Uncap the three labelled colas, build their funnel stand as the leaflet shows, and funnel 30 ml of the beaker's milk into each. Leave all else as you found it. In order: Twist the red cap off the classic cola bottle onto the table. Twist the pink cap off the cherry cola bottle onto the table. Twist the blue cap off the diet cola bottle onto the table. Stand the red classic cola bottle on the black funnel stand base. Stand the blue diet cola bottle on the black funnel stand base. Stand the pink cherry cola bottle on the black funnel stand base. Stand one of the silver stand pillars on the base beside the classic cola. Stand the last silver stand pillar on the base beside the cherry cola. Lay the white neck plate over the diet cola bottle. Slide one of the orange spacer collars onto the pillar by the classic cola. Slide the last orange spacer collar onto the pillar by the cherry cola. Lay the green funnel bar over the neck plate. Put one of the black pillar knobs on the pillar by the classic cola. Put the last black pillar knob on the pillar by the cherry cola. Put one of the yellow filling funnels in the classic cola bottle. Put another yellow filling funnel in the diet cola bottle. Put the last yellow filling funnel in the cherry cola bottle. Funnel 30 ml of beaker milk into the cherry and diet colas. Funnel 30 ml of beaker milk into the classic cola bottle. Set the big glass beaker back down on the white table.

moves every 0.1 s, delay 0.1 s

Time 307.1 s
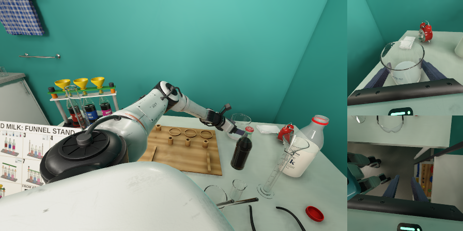C532 R586586211505598520597500475042e572515123 L596622412582550527532500405102e490547356 E568532

L500489500
L500477501500498500500
L499468502500496500500
L498460504500491500500
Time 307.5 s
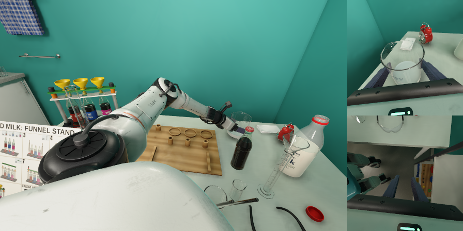C532 R586586211505598520597500475042e572515123 L596615412581550529534500406102e487540357 E568532

L496456508500486500500
L497454508500485499500e481491503
L498454508500487499500e485496502
L499455508500490500500e490493500
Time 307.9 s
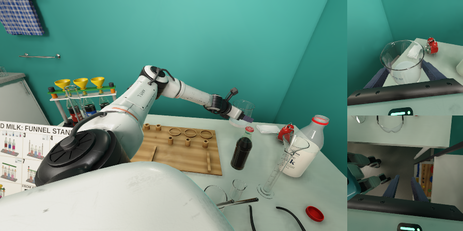C532 R586586211505598520597500475042e572515123 L594596415574550545552500415102e479534358 E568532

L501454507500493500500
L501454506500494499500
L502454505500495499500
L502455505501497500500
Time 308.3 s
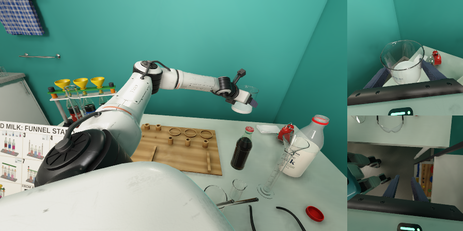C532 R586586211505598520597500475042e572515123 L594576418568550553562499421102e479529358 E568532

L502455504501498500500
L503454504500498499500
L503454504
L502454503
